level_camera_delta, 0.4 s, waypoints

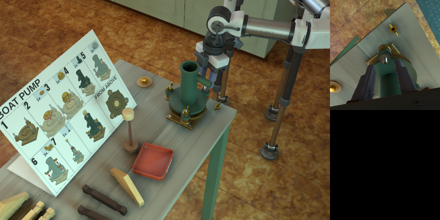R 137 907 962, -9 99 -7, 53 -1 -85, 34. Camera 1787, 0 74 68, 100 0 0

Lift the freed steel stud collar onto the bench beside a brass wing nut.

R501531500500500500500
